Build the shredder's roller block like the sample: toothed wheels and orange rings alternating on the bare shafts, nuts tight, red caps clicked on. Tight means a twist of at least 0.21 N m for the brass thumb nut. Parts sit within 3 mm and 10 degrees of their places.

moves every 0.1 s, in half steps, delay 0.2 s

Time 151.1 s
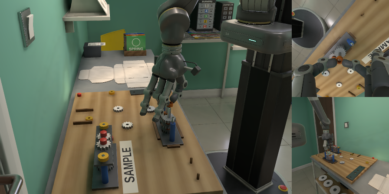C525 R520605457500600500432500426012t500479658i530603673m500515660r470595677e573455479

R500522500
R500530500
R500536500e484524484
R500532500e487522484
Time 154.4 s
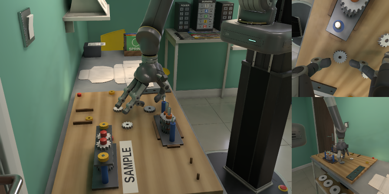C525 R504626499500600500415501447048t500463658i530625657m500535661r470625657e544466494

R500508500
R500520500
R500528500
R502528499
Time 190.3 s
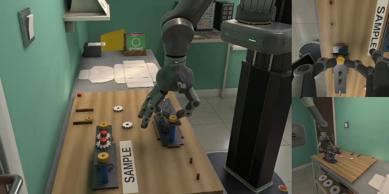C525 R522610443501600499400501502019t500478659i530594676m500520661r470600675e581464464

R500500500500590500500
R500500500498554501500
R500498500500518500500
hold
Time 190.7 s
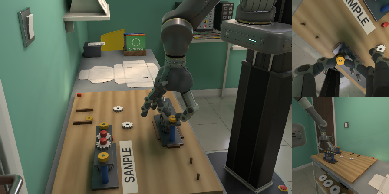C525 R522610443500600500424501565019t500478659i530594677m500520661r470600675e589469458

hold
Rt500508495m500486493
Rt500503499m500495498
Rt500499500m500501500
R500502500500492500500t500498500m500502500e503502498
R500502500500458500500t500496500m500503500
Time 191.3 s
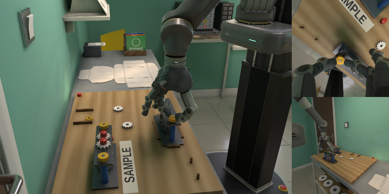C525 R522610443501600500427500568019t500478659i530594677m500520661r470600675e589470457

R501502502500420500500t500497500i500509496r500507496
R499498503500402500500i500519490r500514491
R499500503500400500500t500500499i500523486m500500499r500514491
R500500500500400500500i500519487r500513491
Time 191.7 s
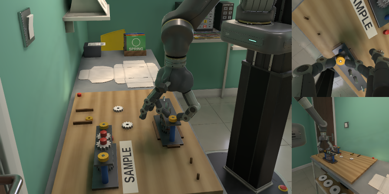C525 R522610443500600500409500541024t500475659i530596676m500523661r470601674e586468460

R500500500500400500500i500512491r500512490
R500498500500400500500i500507494r500509492e469486526
R500498500500400500500
R500500500500402500500i500503497r500503497
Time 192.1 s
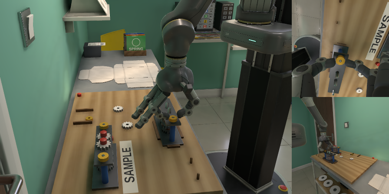C525 R522610443500600500406500465024t500475658i530621661m500523660r470619662e578463467

R500500500500402500500r500506495
R498500501500402500500i500504496
R501500502500400500500r500508493
R500500500500400500500i500504496r500503497e472496524
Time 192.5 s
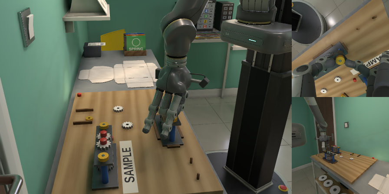C525 R522610443500600500457500410024t500475658i530621660m500523660r470618663e571460473

R498500501500402500500i500503497
R500500500500402500500
R500498500502402499500
R500498500502402499500i500503497
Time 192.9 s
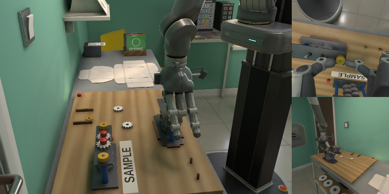C525 R522610443499600500533500405024t500475658i530621660m500523660r470624657e565459479

R500500500499402498500
R499502503499400498500e472502527
R498500501500408500500i500503497
R502500499500444500500
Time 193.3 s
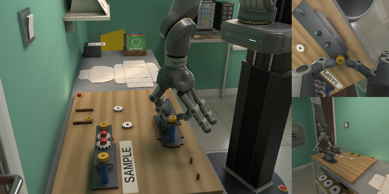C525 R522610443500600500589500455024t500475658i530620661m500523660r470624657e558459486

Ri500503497
Ri500503497
Ri500503497
Rt500504500i500507494m500496500
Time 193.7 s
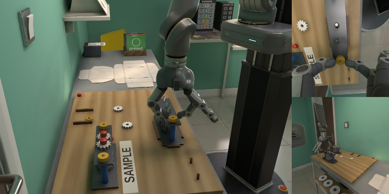C525 R522610443500600500600500498024t500475658i530618663m500523660r470624657e554460489

R500500500500504500500t500505500m500495500
R500500500500508500500m500495500
R500500500500510500500t500499500m500499500
R500500500500518500500t500503498i500500499m500493496r500497503
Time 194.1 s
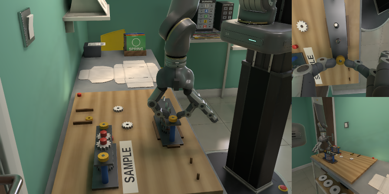C525 R522610443500600500600500496020t500477658i530621660m500521660r470624657e555460489

R500500500500550500500t500507495i500496504m500486492r500493506
R500500500500582500500t500510494i500492507m500482490r500493506
R500500500500596500500i500492506r500492506
R498500501500598500500t500511494i500492506m500481490r500492506
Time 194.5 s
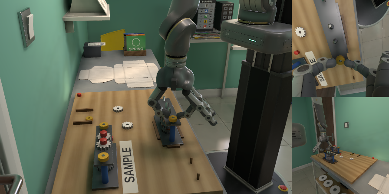C525 R522610443500600500597500476020t500477658i530621661m500520661r470622659e556459487

R498500501500598500500i500493505r500492506
R498500501500596500500i500492505r500492505e534502467
R498500501501596502500r500492505
R498500501501598502500i500494503r500492505
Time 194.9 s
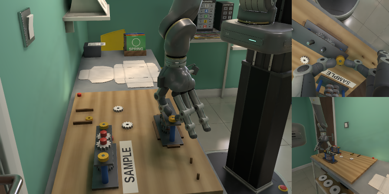C525 R522610443500600500554500416020t500477658i530612668m500520661r470612667e562459482

R498500501500598500500i500494503r500492505
R498500501500596500500i500494503
R498500501500596500500i500494503
R498500501500598500500i500494503r500499500
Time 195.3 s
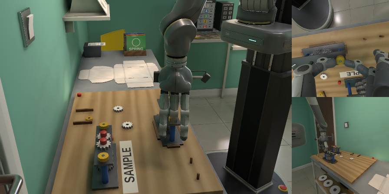C525 R522610443500600500482500402020t500477658i530603672m500520661r470603673e569460475

R498500501500598500500
R499500503500596500500i500496501r500499500
R499500503500596500500r500497501e539516467
R499500503500598500500
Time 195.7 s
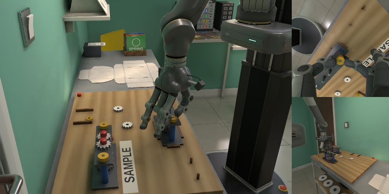C525 R522610443500600500419500441019t500477658i530597676m500520661r470599675e575462469

R501500502503598501500r500496501
R501500502502596499500
R501500502500596500500
R501498502500590500500
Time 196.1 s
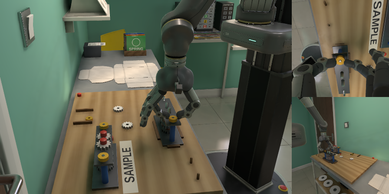C525 R522610443500600500401500512019t500477658i530594676m500520661r470596676e584466462

R501498502501556502500
hold
hold
hold
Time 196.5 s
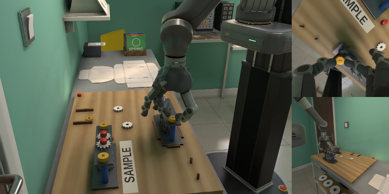C525 R522610443500600500426500567019t500477658i530594676m500520661r470594676e590470457

Rt500506497m500490495
R500498500500500500500t500500501m500499500
Rt500498500m500502500
R500500500500492500500t500497500m500503500
R500502500500458500500
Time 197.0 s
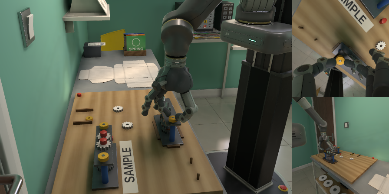C525 R522610443500600500427500568020t500477659i530594676m500520661r470594676e590470457

R500502500500420500500i500514493r500514493
R499498503500404500500t500500499i500517491m500501499r500517491
R501498502500400500500i500521488m500500499r500521488e467480527
R500500500500402500500i500515490r500515490
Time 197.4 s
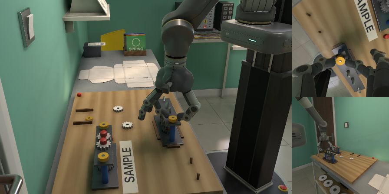C525 R522610443500600500405500532025t500475659i530601673m500523661r470601673e586468460

R500500500500402500500i500512491r500512491
R500500500500402500500i500508493r500508493
R500498500500402500500i500506495r500506495
R500498500502402499500
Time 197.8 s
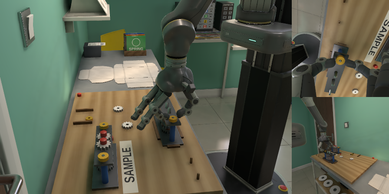C525 R522610443500600500409500458024t500475658i530620661m500523660r470620661e579463466

R500500500502402499500
R498500501499402498500
R499500503499402498500e471494525
R501500502500404500500
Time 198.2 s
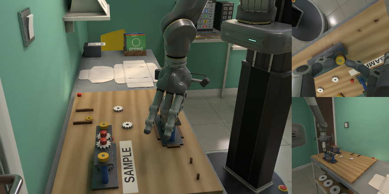C525 R522610443500600500464500407024t500475658i530625657m500523660r470625657e571461473

R502500499500404500500
R500500500500402500500
R498500501500402500500
R500500500500402500500
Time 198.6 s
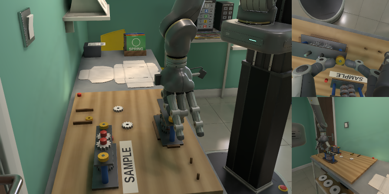C525 R522610443500600500538500408024t500475658i530625657m500523660r470625657e565459479

R500500500500402500500
R498500501500402500500
R498500501500410500500
R500500500500446500500e489502513
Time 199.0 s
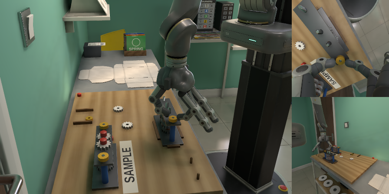C525 R522610443499600500592501460024t500475658i530625657m500523660r470625657e558459485

R502500499499482498500
hold
R498498501500502500500
Rt500504500m500495500
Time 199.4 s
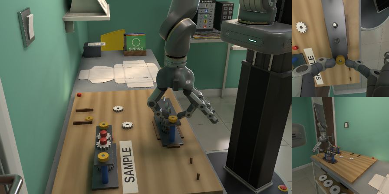C525 R522610443500600500600500494024t500475658i530625657m500523660r470625657e555460489

R500500500500506500500t500505500
R500500500500508500500m500495500
R500500500500510500500t500499500m500499499
R500502500500520500500t500502498i500497502m500492496r500497503
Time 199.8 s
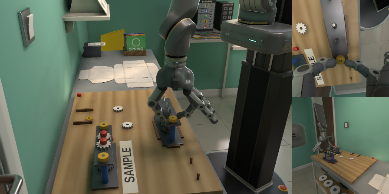C525 R522610443500600500600500491020t500478658i530625657m500521661r470625657e555460489

R500502500500554500500t500506496i500493506m500486492r500493506
R500500500500590500500t500510495i500493506m500482490r500493506
R500500500500606500500i500492506r500492506
R498500501500606500500i500492506m500481490r500492506e535500465
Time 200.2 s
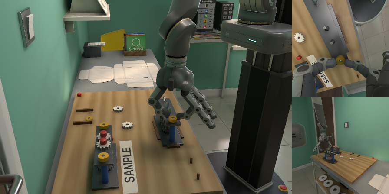C525 R522610443500600500592500461019t500477658i530620660m500520660r470621661e556459487

R498500501500606500500i500492506r500492506
R498500501500608500500i500492505r500492505
R498500501500608500500i500492505r500492505
R498500501500606500500t500510494i500492505r500492505
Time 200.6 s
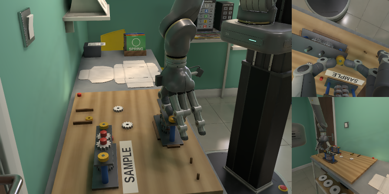C525 R522610443500600500534500406019t500478658i530611667m500520661r470612667e564459480

R498500501500606500500i500492505r500492505
R498500501500606500500i500492504r500493504
R498500501500606500500
R499500503500606500500i500496502e541514463
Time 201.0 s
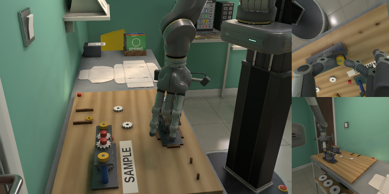C525 R522610443500600500453500412019t500477658i530602673m500520661r470602673e570460474

R499500503500608500500i500497501m500482490
R501500502502608499500
R501500502502606499500
R501500502501606502500
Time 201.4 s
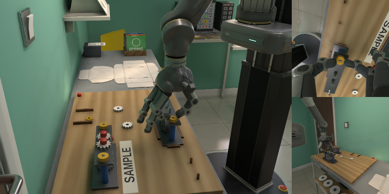C525 R522610443500600500403500475019t500477658i530596676m500520661r470599675e579463466

R501500502501606502500
R501500502500598500500
R501500502500560500500
R500500500500520500500
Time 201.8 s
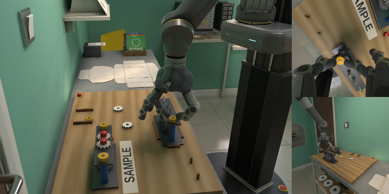C525 R522610443500600500416500554019t500477658i530595676m500520661r470599675e587468459

hold
hold
R500498500t500506497m500490495
Rt500499500m500499500
R500498500500500500500t500498500m500501500
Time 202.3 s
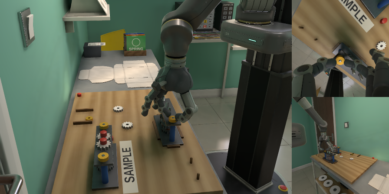C525 R522610443500600500426500568019t500477658i530595676m500520661r470599675e589470457

R500500500500494500500t500497500m500503500
R501502502500458500500e490492508
R501502502500420500500t500499500i500512494r500511494
R500500500500404500500i500517491r500516490
R498498501500402500500i500517490m500500499r500515490
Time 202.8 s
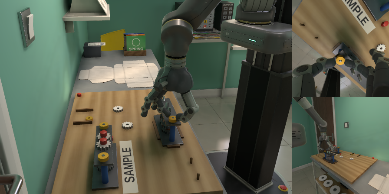C525 R522610443500600500418500557023t500475658i530595676m500522661r470599675e588470458

R500498500500402500500i500516489r500511492
R500500500500402500500i500513490r500511491
R500500500500402500500i500510492r500509493
R500500500500404500500i500506495
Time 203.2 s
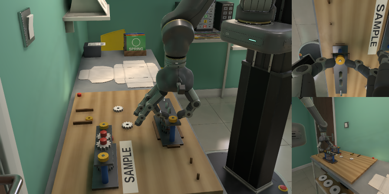C525 R522610443500600500401500486024t500475658i530614665m500522660r470615665e581464465

R501500502500404500500r500503497e472490527
R501500502500402500500
R500498500500402500500
R498498501500404500500
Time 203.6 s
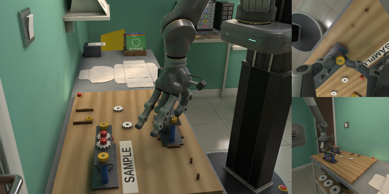C525 R522610443500600500438500421024t500475658i530624658m500522660r470624658e573461471

R498500501502404499500
R500500500502404499500
R498500501500402500500e472498524
R500500500499402498500
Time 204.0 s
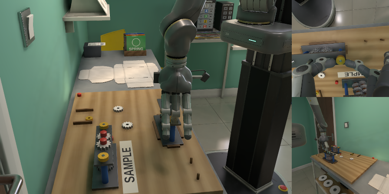C525 R522610443500600500509500400024t500475658i530624657m500522660r470624657e566460478

R500500500499404498500
R500500500500404500500
R500500500500402500500
R500500500500410500500
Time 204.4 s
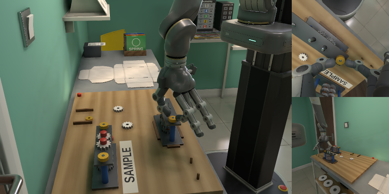C525 R522610443500600500575500434024t500475658i530624657m500522660r470624657e560459484

R498500501500446500500
R500500500500482500500
hold
hold
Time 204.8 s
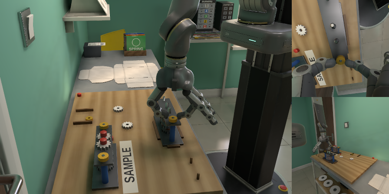C525 R522610443500600500600500490024t500475658i530624657m500522660r470624657e554460489

R499500503500506500500t500504500m500496500
R501500502500510500500t500505500m500495500e506498494
R500500500500512500500m500495500e508498493
R499500498500518500500t500504500m500501500
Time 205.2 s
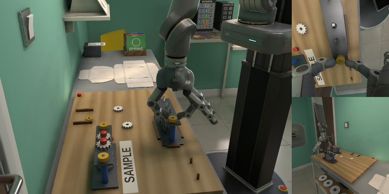C525 R522610443500600500599500490023t500476658i530624657m500522660r470624657e555460489

R500500500500550500500t500501498i500500501m500495497r500499501
R500500500500584500500t500505496i500495505m500487493r500495504
R500500500500596500500t500509494i500493506m500480489r500493506
R500498500500598500500t500511494i500491508m500479489r500492506e530498472
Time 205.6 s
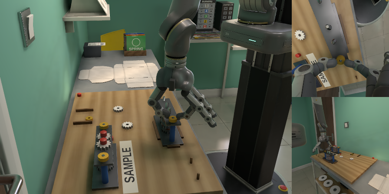C525 R522610443500600500595500469018t500479658i530625657m500521661r470624657e557459487

R498498501500598500500t500512493i500491507m500479488r500492506
R498498501500598500500i500493505r500492506
R498500501500598500500r500492505
R498500501500598500500i500495503r500492505
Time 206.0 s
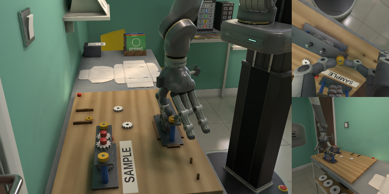C525 R522610443500600500547500412018t500478658i530615666m500519661r470616664e563459481

R500498500500598500500i500495503r500492505e537506468
R501498502501598502500t500512493i500495503r500492505
R501500502501598502500i500495503r500492504
R501500502500600500500i500495503r500492504
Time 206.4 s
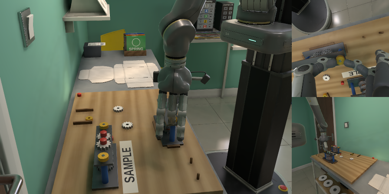C525 R522610443501600500473500404018t500478658i530608670m500519661r470606670e569461474

R501498502500600500500r500493503
R501498502500598500500
R501500502500598500500
R500500500500600500500
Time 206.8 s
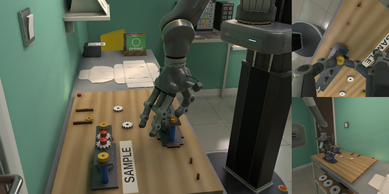C525 R522610443501600500414501449018t500478658i530602673m500519661r470597675e577463468

R500500500501600502500e544524464
R500500500501594502500
R502500499500558500500
R501500502500520500500
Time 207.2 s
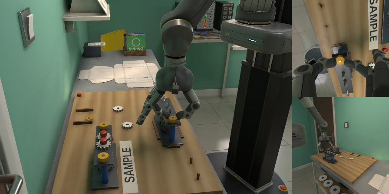C525 R522610443500600500402500522019t500477659i530602674m500520661r470595676e584467461

R501500502
hold
R501500502500504500500
R501500502500530500500
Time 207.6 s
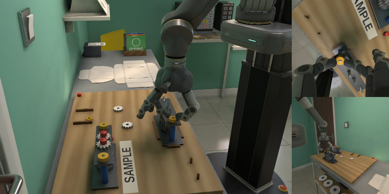C525 R522610443500600500411500547018t500478658i530602674m500519661r470595676e587469459

R501500502500552500500
R501500502500538500500
R504500503500516500500
R505500504
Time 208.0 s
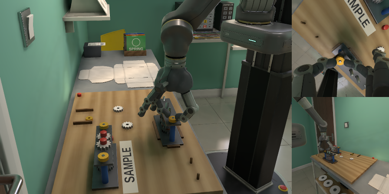C525 R522610442500600500422500563019t500478659i530602674m500520661r470595676e589470457

hold
Rt500510494m500483491
Rt500503498m500494497
R505498504t500499500m500501500
Rt500498500m500502500
